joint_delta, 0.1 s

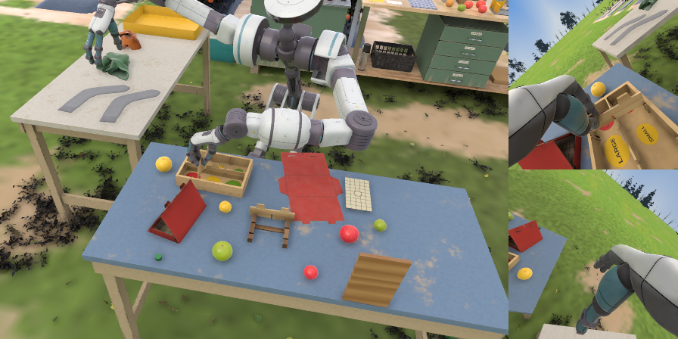R joints 33 107 21 100 101 -72 16, 643 -559 419, 0 0 -100, 100 0 0, 119, tips 21 -14 152, 30 130 154, 6 130 155. L joints 115 30 -84 99 91 -50 -14, 723 -120 106, 8 -9 -99, -17 98 -10, 0, tips 21 -48 153, 29 -67 155, 6 -68 154. Torso joints 365. Base. Camera 1735 455 1074, -71 -25 -65, -38 92 6

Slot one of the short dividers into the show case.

R501500500500500500500500 L496501499503495503501500t502488496i500508497m500503499 B500500500
